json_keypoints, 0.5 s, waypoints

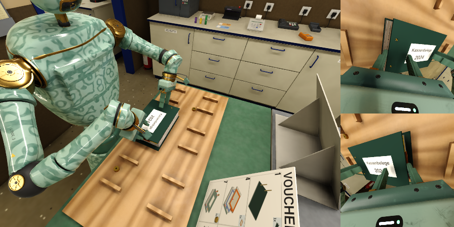R 431 -85 84, 3 46 -89, 2 -89 -46, 52. L 433 105 83, 2 -45 -89, -1 -89 45, 51. Base. Camera 702 -407 609, -29 63 -72, 90 43 2
{"right": {"points": [427.2, -139.5, 190.6, 430.3, -52.9, 100.1, 431.4, -116.8, 67.5]}, "left": {"points": [430.1, 159.6, 190.4, 432.4, 73.7, 99.4, 432.8, 137.2, 67.3]}, "base": [0.0, 0.0, 0.000]}

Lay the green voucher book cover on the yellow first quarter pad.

{"right": {"points": [427.3, -137.4, 185.7, 429.8, -50.0, 96.3, 431.1, -112.0, 63.3]}, "left": {"points": [430.3, 157.4, 185.5, 432.2, 70.8, 95.4, 432.8, 132.5, 63.0]}, "base": [0.0, -0.1, 0.000]}
